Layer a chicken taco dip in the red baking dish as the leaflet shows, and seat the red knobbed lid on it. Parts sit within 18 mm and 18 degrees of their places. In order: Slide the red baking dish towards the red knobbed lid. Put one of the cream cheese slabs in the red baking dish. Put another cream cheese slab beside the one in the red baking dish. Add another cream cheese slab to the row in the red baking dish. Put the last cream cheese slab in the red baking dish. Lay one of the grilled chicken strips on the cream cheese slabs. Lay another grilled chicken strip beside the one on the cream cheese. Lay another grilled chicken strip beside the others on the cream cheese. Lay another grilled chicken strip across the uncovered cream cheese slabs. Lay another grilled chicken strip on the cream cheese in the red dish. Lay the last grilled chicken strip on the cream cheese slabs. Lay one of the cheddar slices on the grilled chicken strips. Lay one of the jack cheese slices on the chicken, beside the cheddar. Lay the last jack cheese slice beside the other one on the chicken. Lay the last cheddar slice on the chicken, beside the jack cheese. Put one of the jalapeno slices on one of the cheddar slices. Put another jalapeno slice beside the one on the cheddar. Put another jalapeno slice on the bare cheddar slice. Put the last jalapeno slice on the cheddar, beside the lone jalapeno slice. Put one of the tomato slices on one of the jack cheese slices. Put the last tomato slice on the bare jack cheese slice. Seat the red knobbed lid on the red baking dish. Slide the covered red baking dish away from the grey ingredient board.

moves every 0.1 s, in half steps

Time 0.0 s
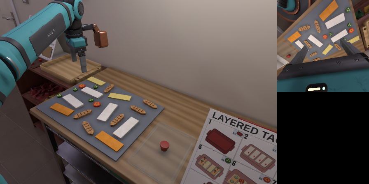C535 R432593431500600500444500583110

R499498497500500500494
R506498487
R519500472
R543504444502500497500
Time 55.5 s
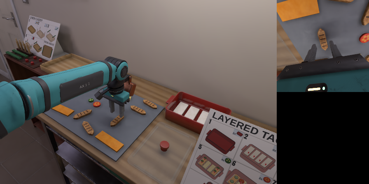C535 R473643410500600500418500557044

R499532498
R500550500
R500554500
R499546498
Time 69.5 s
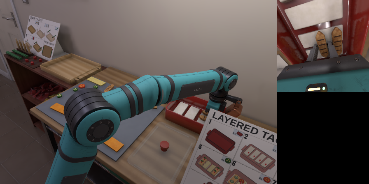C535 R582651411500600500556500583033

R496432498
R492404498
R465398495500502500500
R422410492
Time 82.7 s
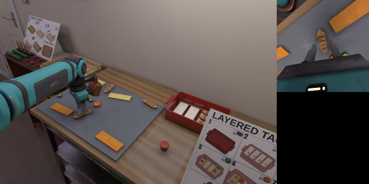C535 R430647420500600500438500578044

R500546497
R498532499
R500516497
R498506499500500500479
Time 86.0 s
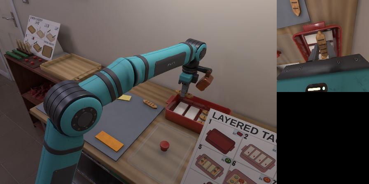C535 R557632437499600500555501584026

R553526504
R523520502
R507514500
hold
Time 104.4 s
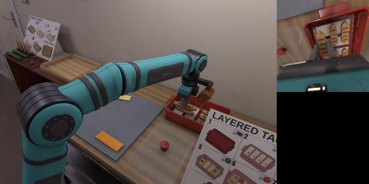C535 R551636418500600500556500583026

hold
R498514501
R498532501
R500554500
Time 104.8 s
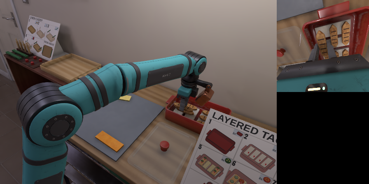C535 R551639419500600500556500583026

R499564498
R499560498
R499548498
R499532498
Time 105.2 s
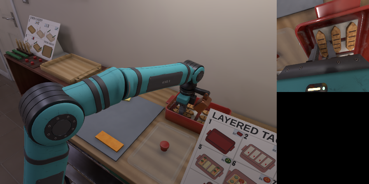C535 R551649419500600500556500583026

R499520498
hold
hold
hold
hold
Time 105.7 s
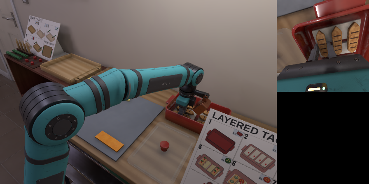C535 R551651419500600500556500583026

R499498498500500500510
R499498498500500500507
hold
hold
R497494499
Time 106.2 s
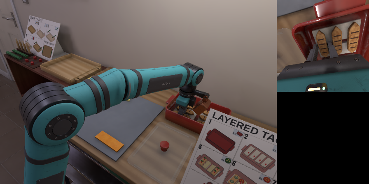C535 R551651419500600500556500583033

R497476499
R497452499
R496420498
R488400493
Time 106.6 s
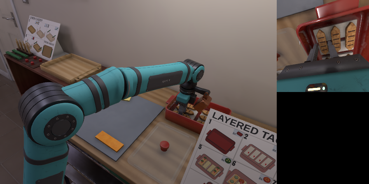C535 R551645419500600500556500583033

R457404479
R420422460
R381452443
R357476433500502500527
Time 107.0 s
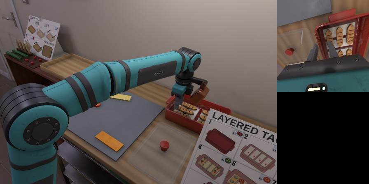C535 R541632414500600500557500582033

R345494426
R341502424
R340506424500502500500
R340508424
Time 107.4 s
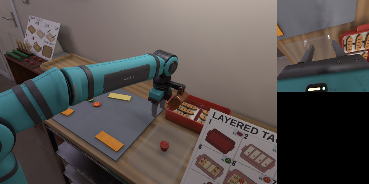C535 R516632402501600500557500582060

R340508424501504502500
R339510425
R341512424
R343516426498502501500
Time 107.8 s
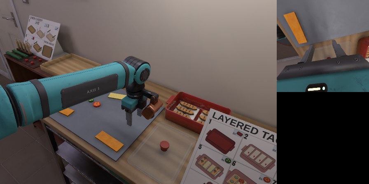C535 R490634390501600501559499581060

R357526433498502501500
R379534442
R418536459
R451534477
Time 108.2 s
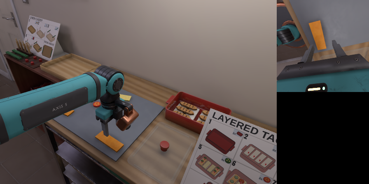C535 R470639381501600500560500580060

R477526489
R490516497
R496508498
hold
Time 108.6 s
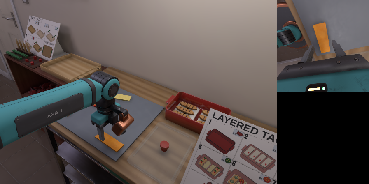C535 R467642380500600500560500580060

hold
hold
R499514498
R499532498
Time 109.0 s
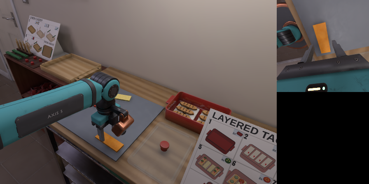C535 R467644379500600500560500580060

R500548497
R500554497
R499546498
R499532498
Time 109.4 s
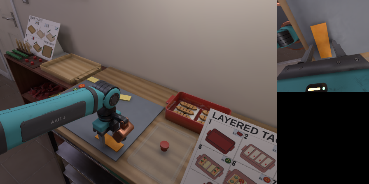C535 R467652379500600500560500580060

hold
R499506498500502500474
hold
hold
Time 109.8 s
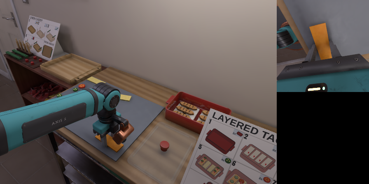C535 R467654379500600500560500580040

hold
R497494500
R497476500
R500452500
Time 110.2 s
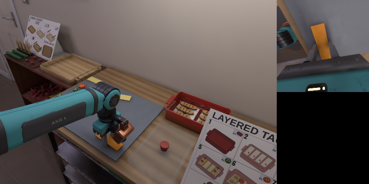C535 R467652380500600500560500580036

R507418500502498499500
R522396503500494500500
R558392511500484500500
R597408523500470500500
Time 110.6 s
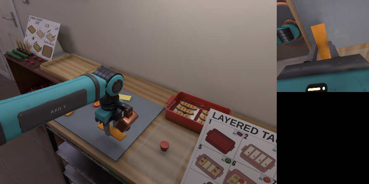C535 R472637380500600500556500583036

R632436531500454500500
R654460536500440500500
R666480536500430500500
R670492538499424498500
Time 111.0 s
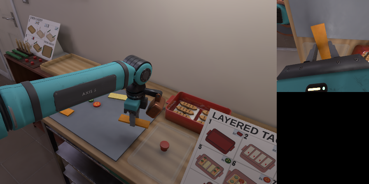C535 R496630386499600500527500596036

R673498537499422498500
R672500538500420498500
R673500538500420498500
R672500537500420498500
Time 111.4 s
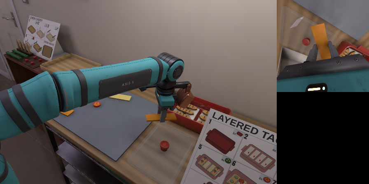C535 R524630393499600500483500599036

R673500536500422498500
R672500538500422498500
R671500538501422498500
R673500538500422500500
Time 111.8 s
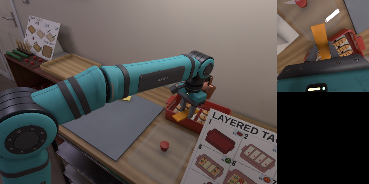C535 R552630399500600500443500582036

R672502538500430500500
R670506536500440500500
R651512534501456499500
R630520529501472499500
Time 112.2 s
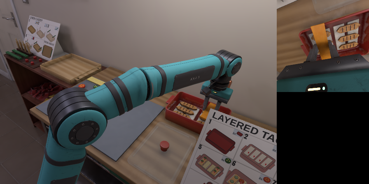C535 R578631405499600500420499560036

R589524520
R555526512
R525520505501498497500
R508514502
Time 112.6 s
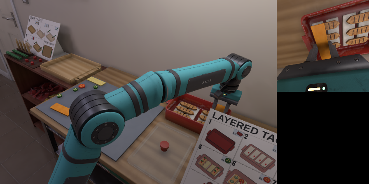C535 R588635407500600500417500556036

hold
hold
hold
hold
R500518500
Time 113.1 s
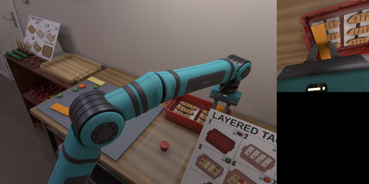C535 R588636407500600500417500556036

R498540501
R498556501
R497556499
R497542499
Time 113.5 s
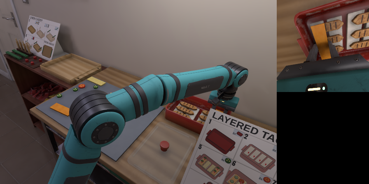C535 R588645407500600500417500556036

R499528498
R499514498
hold
R497500499
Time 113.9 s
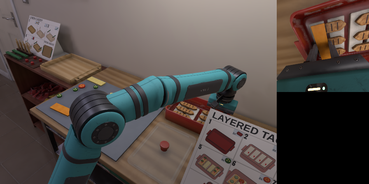C535 R588648407500600500417500556036

hold
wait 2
R499498498500500500513
hold
hold
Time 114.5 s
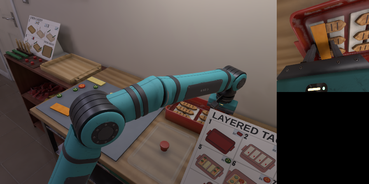C535 R588648407500600500417500556049

hold
R497494499
R497474499
R496452501
R489424505
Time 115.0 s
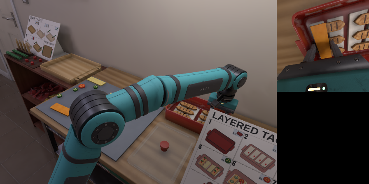C535 R588645407500600500417500556049

R473410511500502500500
R434418528500508500500
R395438545500518500500
R362466560500530500500
